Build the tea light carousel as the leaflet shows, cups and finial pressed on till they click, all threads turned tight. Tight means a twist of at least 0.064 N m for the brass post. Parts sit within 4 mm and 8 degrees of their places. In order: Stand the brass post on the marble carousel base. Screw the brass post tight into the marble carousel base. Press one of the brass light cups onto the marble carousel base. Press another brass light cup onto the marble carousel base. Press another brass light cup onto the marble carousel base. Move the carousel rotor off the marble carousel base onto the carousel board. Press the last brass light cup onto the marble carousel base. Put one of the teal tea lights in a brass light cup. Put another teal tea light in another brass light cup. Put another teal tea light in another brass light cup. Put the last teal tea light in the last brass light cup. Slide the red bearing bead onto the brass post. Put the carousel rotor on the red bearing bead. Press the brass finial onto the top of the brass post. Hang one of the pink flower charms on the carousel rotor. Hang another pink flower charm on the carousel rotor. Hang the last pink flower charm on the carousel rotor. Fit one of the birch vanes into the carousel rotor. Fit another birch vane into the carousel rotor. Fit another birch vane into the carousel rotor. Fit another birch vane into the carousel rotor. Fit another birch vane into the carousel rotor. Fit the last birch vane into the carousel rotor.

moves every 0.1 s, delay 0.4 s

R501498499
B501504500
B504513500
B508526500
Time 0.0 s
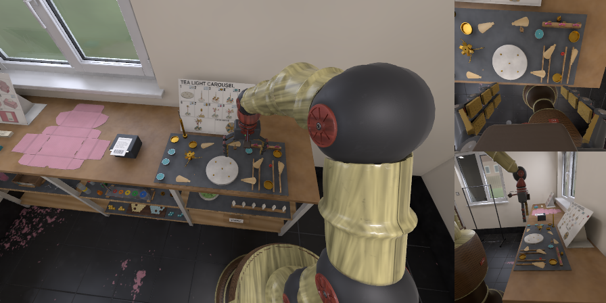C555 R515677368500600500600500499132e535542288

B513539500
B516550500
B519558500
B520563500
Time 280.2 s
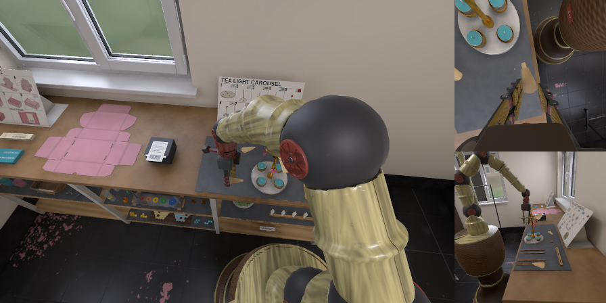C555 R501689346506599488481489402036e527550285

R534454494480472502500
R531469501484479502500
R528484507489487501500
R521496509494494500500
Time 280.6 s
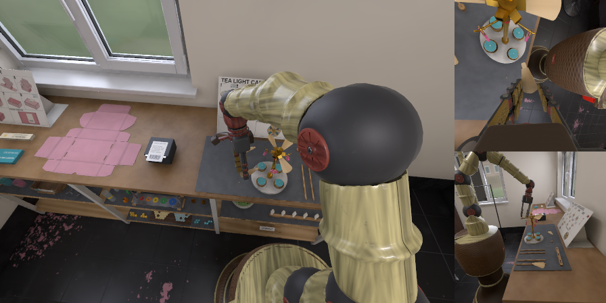C555 R515668343518593467526463411036e531545283

R513500507498497500500
R506500503
hold
hold
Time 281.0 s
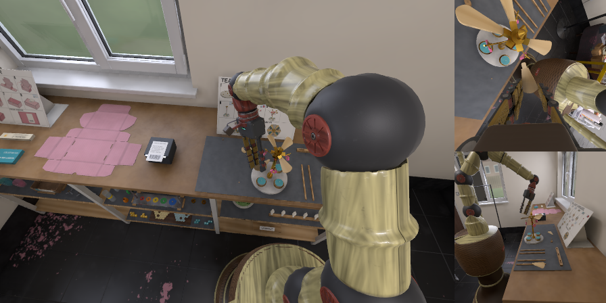C555 R526658344525586455548449428036e533545287

hold
hold
hold
hold
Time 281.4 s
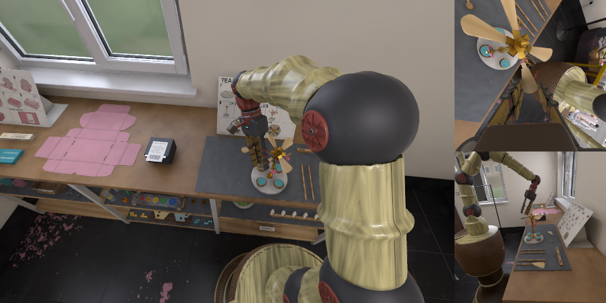C555 R528658345526586455549449430036e534545289

R503499498500499500500
R505499498500496500500
R506499499500496500500
R506499501
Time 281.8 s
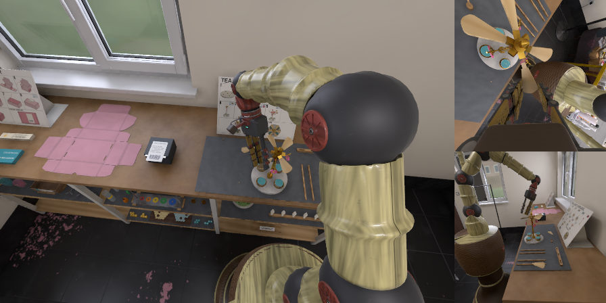C555 R528658346526586455549449430036e534545289

R505500502
R505500503
R504499502
hold
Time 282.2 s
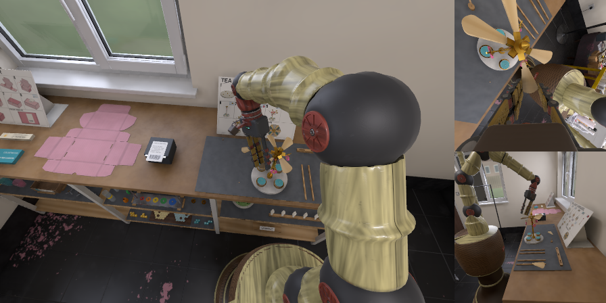C555 R530658346527586456552448432036e534545288

hold
hold
R502499500
R504499502
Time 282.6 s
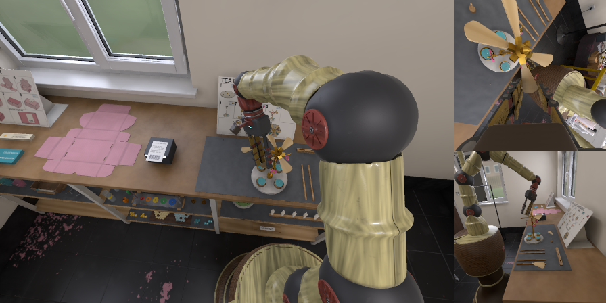C555 R531659347527586456552448432036e534546289

R505499503
R505499503
R504499502
R503499501
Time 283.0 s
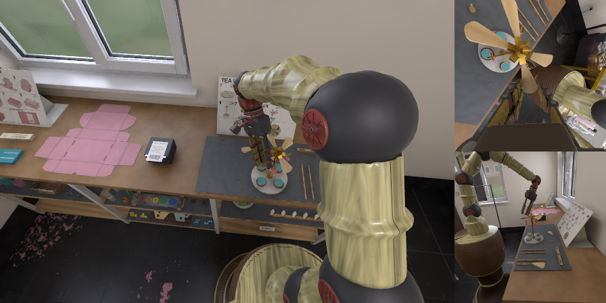C555 R531659347527586456552448432036e534546289

R502499500
hold
hold
R502500498503496499500
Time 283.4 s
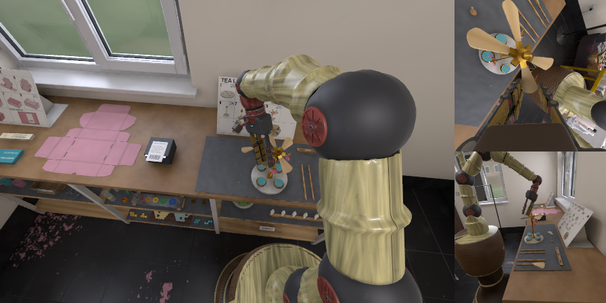C555 R533659348527586456552448432036e534546290

R502501497505494497500
R502501497506493496500
R502501497505495497500
R501500498503497498500
R501500499502498499510
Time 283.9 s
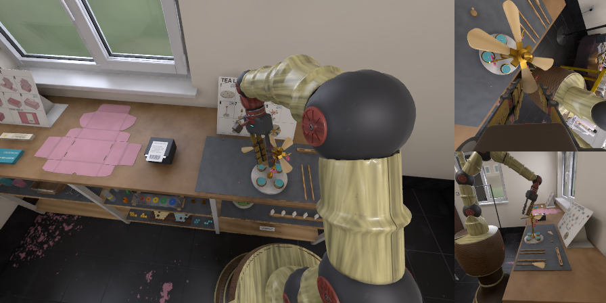C555 R533659348528586457552449432036e534546290

R501499500501499500509
hold
hold
hold
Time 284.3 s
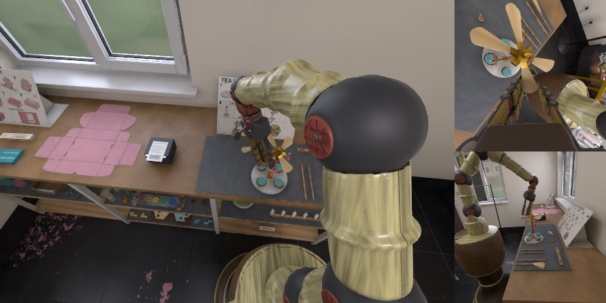C555 R533660348535587465555451433036e534545286

hold
R501497498
R498490500
R493481504500498501500
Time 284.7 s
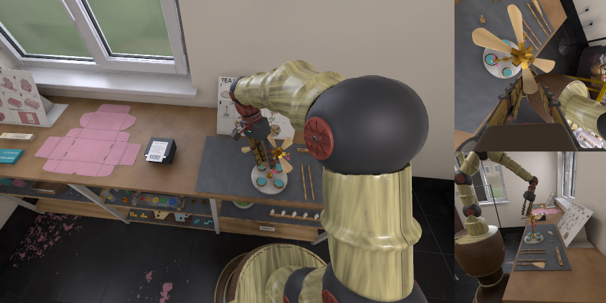C555 R533661348535587466555451433045e534545286

R484472514498490505500
R476471524495479510500
R472483536492465517500
R474500543490454521504
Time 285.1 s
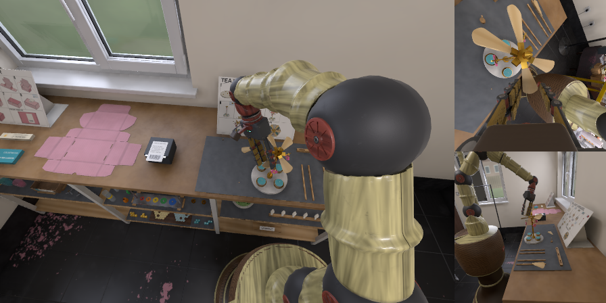C555 R533660348535587466556451433045e534544285

R481518545490447523500
R489529541491445523500
R496539537493444522500
R500545534495443520500
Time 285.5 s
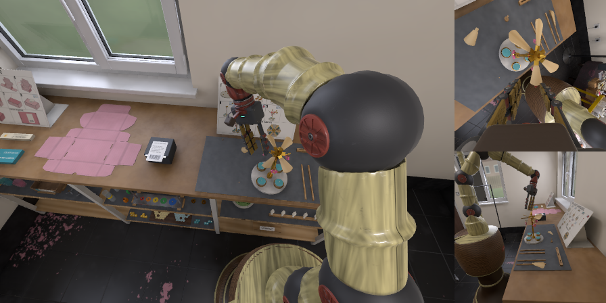C555 R524650357532590470577456453045e531544288

R502550533497442519500
R503551533499442517500
R504551533500442516500
R504551532501442514500
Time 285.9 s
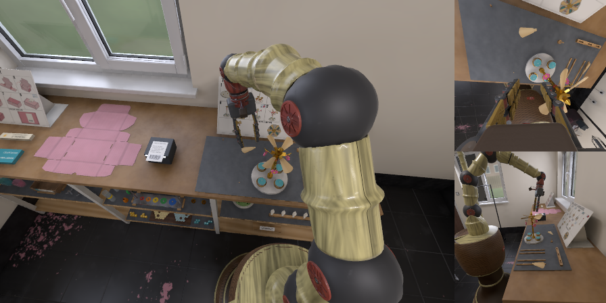C555 R518660374523595477595483526049e530550298

R504550531503443513500
R504548529504445511500
R504542522505453509500
R502535513505462506500
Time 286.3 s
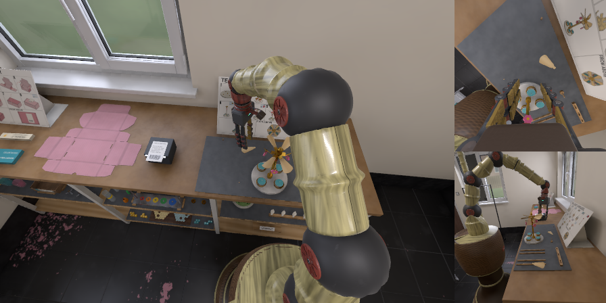C555 R518681388513598487549505587049e530558309

R502524505504474504500
R501514500503483502500
R501506499502492502500
R501502498
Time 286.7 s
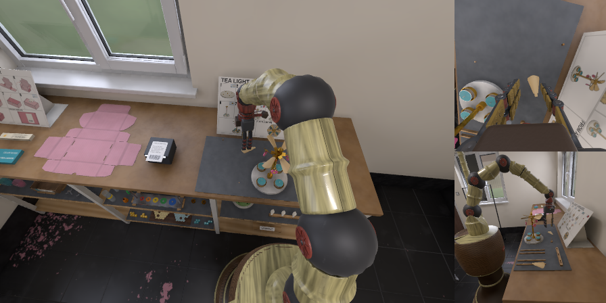C555 R519700399504600495476505597049e532567318

hold
hold
hold
R502504498
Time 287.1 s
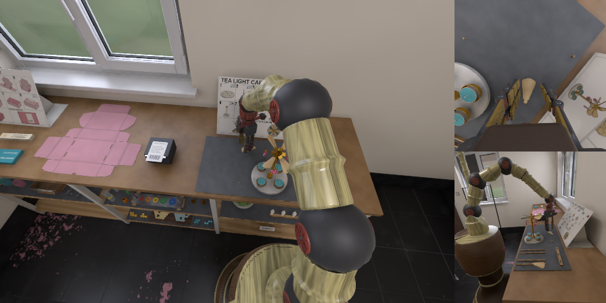C555 R519707401500600500451501587049e532570321

R502509497501499500500
R502511497
R501509498
R501506499500500500500
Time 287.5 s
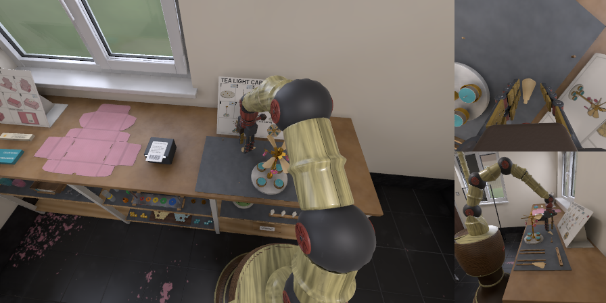C555 R519708401500600500451500587049e533570321

R501504499500500500460
R501501499500500500460
R501500499500500500460
hold
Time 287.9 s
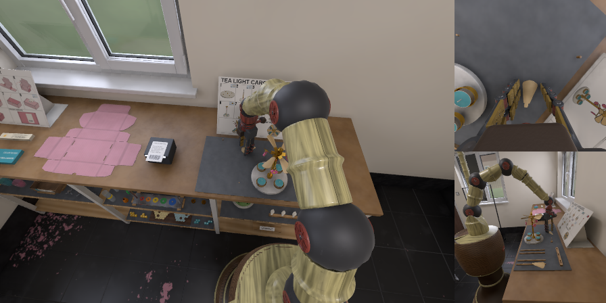C555 R519712400500600500450500587049e532572322

hold
hold
R500500500501500500490
R500500499501500500463
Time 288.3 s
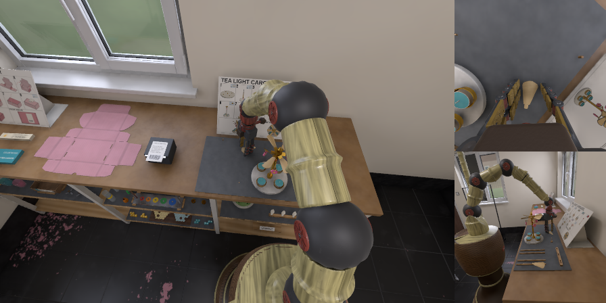C555 R519713400500600500450500587049e532573323

hold
hold
hold
hold
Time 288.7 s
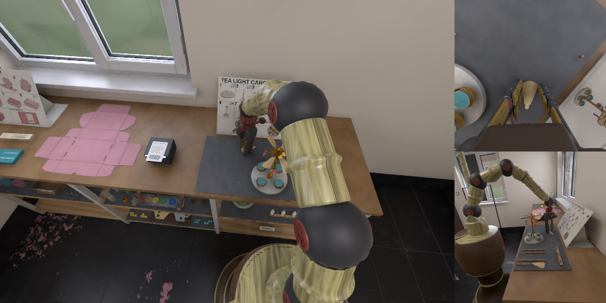C555 R519713400501600500450500587037e532573323

hold
hold
R501498499
R501490499
R500479498500501501500
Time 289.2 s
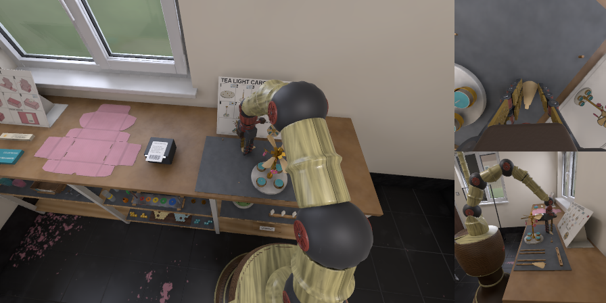C555 R519713400501600500450500587036e532573323

R500459492497503502500
R500446484493507504500
R500438473488512505500
R499439464482517507500
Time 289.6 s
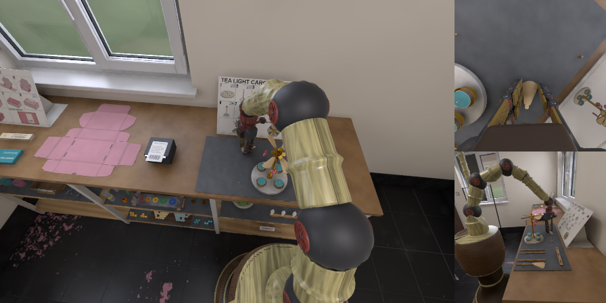C555 R520711400500600500450500587036e532572322

R499438460479519507500
R499439459477519506500
R499440459477518504500
R500444461478516504500
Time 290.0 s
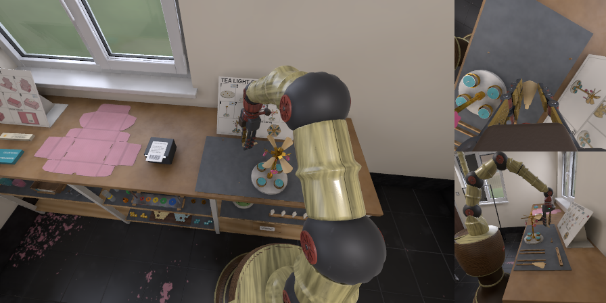C555 R519691393495599490461507592036e535563315

R507457467482512503500
R515473474487508502500
R518489483
R516498491497500501500
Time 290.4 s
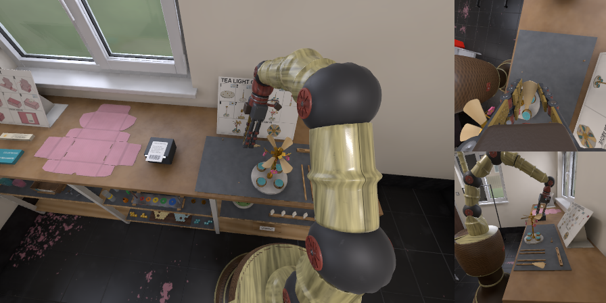C555 R518667377482592466485531594036e539555308

R509501495
hold
hold
hold
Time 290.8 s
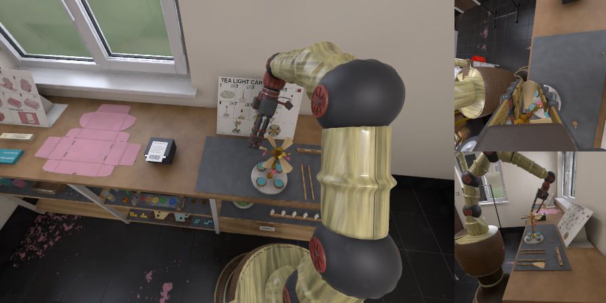C555 R523658369476586456493544590036e542551305

hold
hold
hold
hold
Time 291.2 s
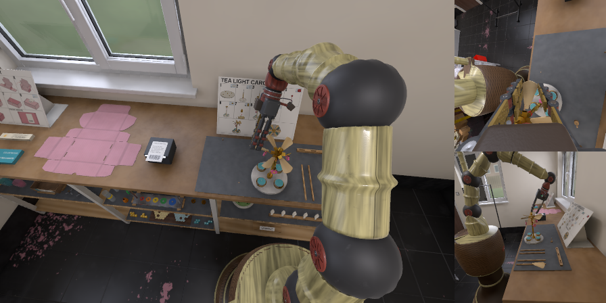C555 R524659368476586455492545589036e543552305

R502498499
hold
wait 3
R502499498499500499500
R504499496
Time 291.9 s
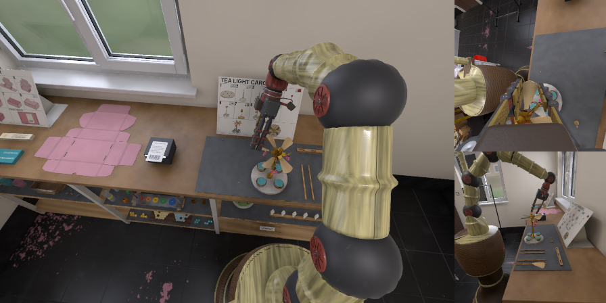C555 R524659368476586455492545589036e544552305

R505499496499501499500
R506499497
R506499498
R506499498
hold
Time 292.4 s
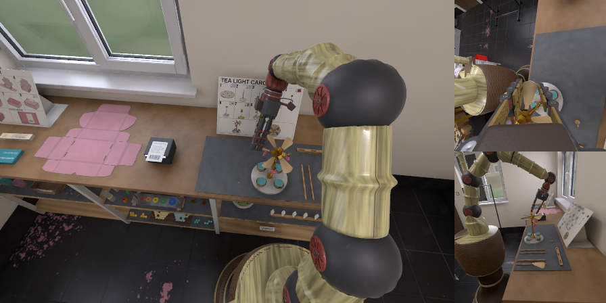C555 R525659367477586454492546589036e543552305

R501499499
hold
hold
R501498498
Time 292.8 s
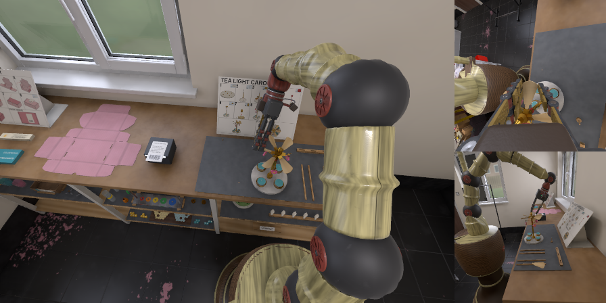C555 R527659367476586454493546589036e544552305

hold
hold
R501498499
hold
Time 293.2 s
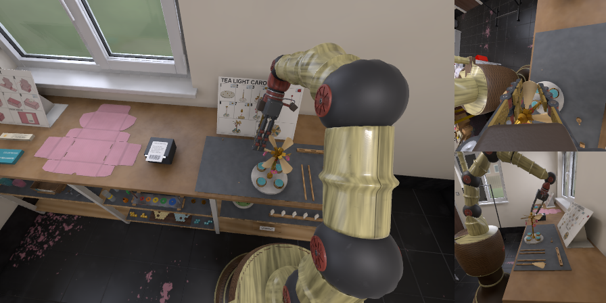C555 R527659367477586454493546589036e544552305

R499498499
R498498499
hold
R501498498
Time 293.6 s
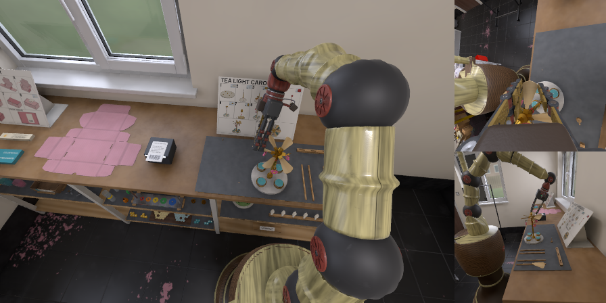C555 R527659367477586454493546589036e544552305

R504499498
R506499498
R505499498
R501499499
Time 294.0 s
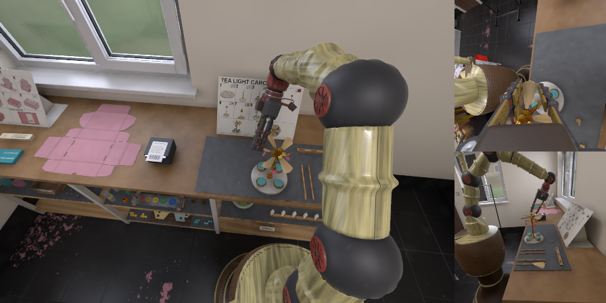C555 R526659367477586454493546589036e544552305

hold
R501498499
hold
hold
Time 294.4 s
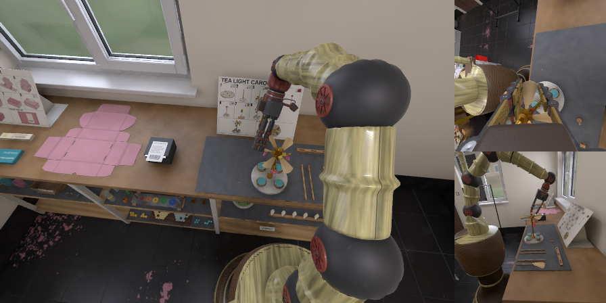C555 R527659367476586454493546589036e545551305

hold
hold
R500498499
R499498499
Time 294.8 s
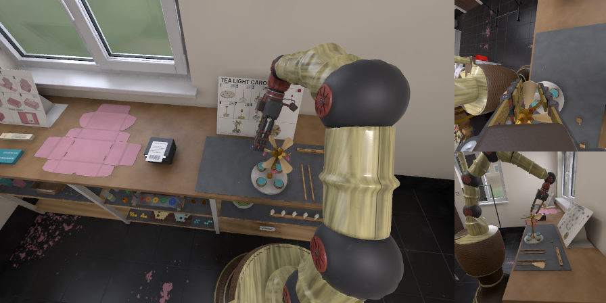C555 R527659367477586454493546589036e544551305

hold
R500498500500501500500
R503498500
R506499499
hold
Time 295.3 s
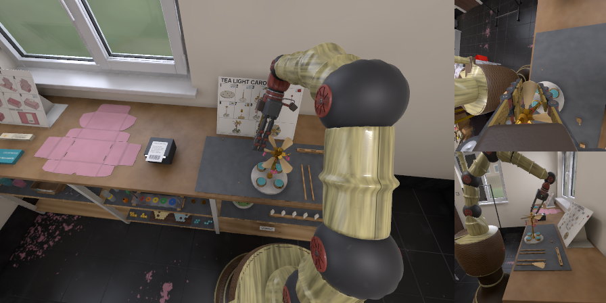C555 R526659367477586454493546589036e544551305

R501498499
hold
hold
R501499498
